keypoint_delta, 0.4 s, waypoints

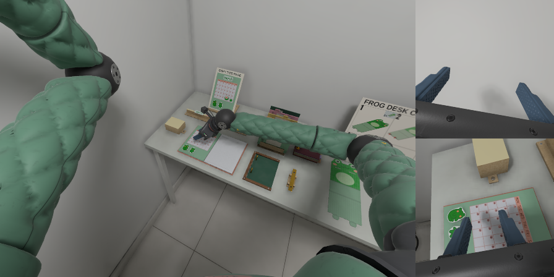R -47 683 653, -59 75 29, 45 0 89, 45. L -456 -250 239, -85 -32 42, 14 62 77, 110. Base. Head -12 47. Camera 749, 0 74 67, 100 0 0

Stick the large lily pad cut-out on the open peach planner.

R572492647504504496504504496 L500500501 B500500500
